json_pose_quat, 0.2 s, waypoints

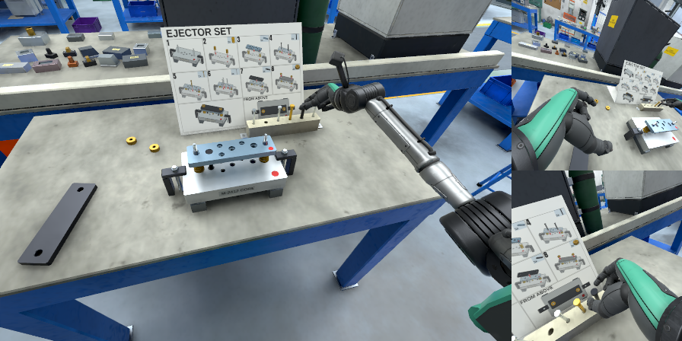R 723 -349 98, 51 54 -67, 72 -70 -1, 15, tips 15 26 124, 15 67 125, 7 43 74, -10 40 66, -21 39 60. L 518 327 231, 6 -84 -54, -100 -8 0, 54, tips 15 0 124, 15 -93 126, 6 -44 74, -10 -40 66, -22 -39 60. Base. Head -15 39. Camera 144 -22 479, 65 -20 -73, -26 -97 4
{"right": {"position": [0.723, -0.349, 0.098], "rotation": [0.164, -0.841, -0.354, -0.375], "gripper": 0.015, "thumb": [0.015, 0.026, 0.124], "index": [0.015, 0.067, 0.125], "middle": [0.007, 0.043, 0.074], "ring": [-0.010, 0.040, 0.066], "little": [-0.021, 0.039, 0.060]}, "left": {"position": [0.518, 0.327, 0.231], "rotation": [0.326, 0.645, -0.596, 0.351], "gripper": 0.054, "thumb": [0.015, 0.000, 0.124], "index": [0.015, -0.093, 0.126], "middle": [0.006, -0.044, 0.074], "ring": [-0.010, -0.040, 0.066], "little": [-0.022, -0.039, 0.060]}, "base": [0.000, 0.000, 0.000], "head": [-0.261, 0.682]}

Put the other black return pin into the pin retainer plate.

{"right": {"position": [0.722, -0.349, 0.098], "rotation": [0.163, -0.841, -0.354, -0.375], "gripper": 0.014, "thumb": [0.015, 0.027, 0.124], "index": [0.015, 0.066, 0.125], "middle": [0.006, 0.043, 0.074], "little": [-0.021, 0.039, 0.059]}, "left": {"thumb": [0.016, 0.000, 0.124], "little": [-0.021, -0.039, 0.060]}, "head": [-0.261, 0.680]}
